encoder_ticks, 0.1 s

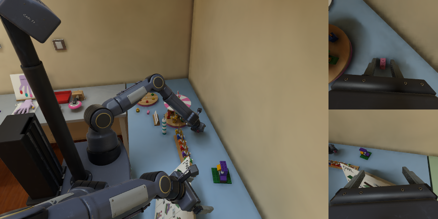R joints 102 19 109 138 94 -22 53, 413 -216 338, 68 18 -71, 25 -97 0, 110. L joints 28 72 15 69 75 -37 102, 646 408 24, 41 39 -82, 69 -72 0, 40. Torso joints 576. Base. Camera 236 -565 987, 14 78 -61, 98 -18 -1
3212,2268,3287,3621,3122,1792,2654,110,2361,2866,2216,2831,2896,1629,3210,40,576,0,0,2048

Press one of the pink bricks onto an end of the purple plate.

3213,2268,3287,3621,3121,1793,2654,110,2363,2867,2215,2832,2891,1630,3214,40,576,0,0,2048
